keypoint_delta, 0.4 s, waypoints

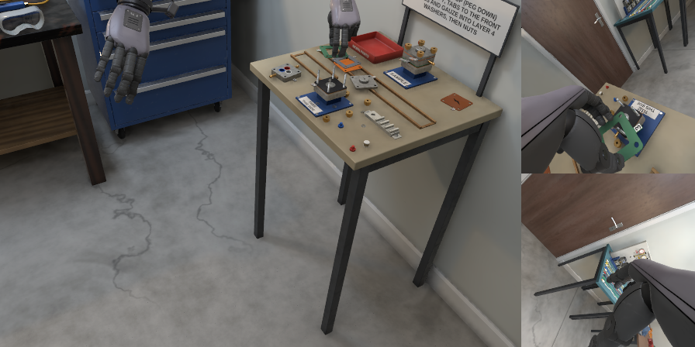R -254 506 825, -44 87 -24, 33 -10 -94, 96, tips 15 -12 123, 26 105 124, 5 106 125, -16 106 122, -40 102 103. L 229 659 1293, -1 100 -2, -13 2 99, 53, tips 13 -12 124, 23 -78 125, 5 -80 125, -12 -42 55, -28 -39 51. Base. Camera 797, 2 66 75, 100 -3 0

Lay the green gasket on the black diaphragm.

R500500500500500500500500500 L492516435488499482519500521t503479497i499510498m500510498r500500500l500500501 B500500500
